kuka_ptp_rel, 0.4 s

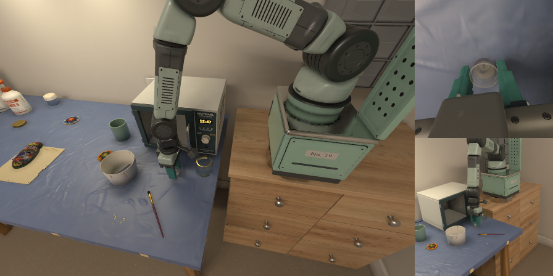R joints -19 62 1 104 -3 14 22, 429 119 27, 0 0 -100, 0 -100 0, 37. Camera 224 492 556, 15 -73 -67, -98 -19 -1

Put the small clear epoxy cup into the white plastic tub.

PTP_REL {A1 -0.08, A2 -3.87, A3 -0.12, A4 1.81, A5 0.77, A6 2.06, A7 0.79}
GRIP(35.1)
